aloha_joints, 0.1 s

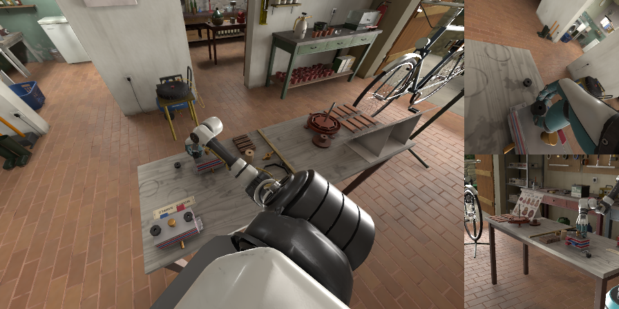R joints 17 27 94 36 -75 -14, 522 -357 122, 0 0 -100, 96 28 -1, 26, tips 14 26 124, 24 67 126, 6 66 125, -10 41 57, -22 41 52. Torso joints 429. Base. Head -50 49. Camera 43 -66 729, 42 -50 -76, -77 -64 0
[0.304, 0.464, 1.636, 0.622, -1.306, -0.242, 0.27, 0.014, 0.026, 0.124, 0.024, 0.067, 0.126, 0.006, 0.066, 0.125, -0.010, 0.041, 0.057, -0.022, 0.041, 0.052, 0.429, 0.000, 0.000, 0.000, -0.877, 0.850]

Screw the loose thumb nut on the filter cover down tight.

[0.287, 0.294, 1.667, 0.122, -1.330, 0.278, 0.12, 0.017, 0.045, 0.119, 0.022, 0.055, 0.122, 0.006, 0.058, 0.122, -0.010, 0.041, 0.057, -0.021, 0.042, 0.051, 0.429, 0.000, 0.000, 0.000, -0.876, 0.850]
